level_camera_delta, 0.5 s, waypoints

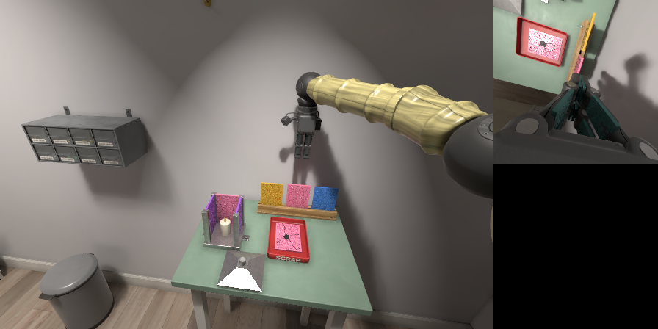R 202 313 721, 1 100 0, 16 0 99, 0. Base. Camera 589, 0 44 90, 100 0 0

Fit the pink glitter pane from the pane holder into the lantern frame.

R504604502500500500534 B500500500
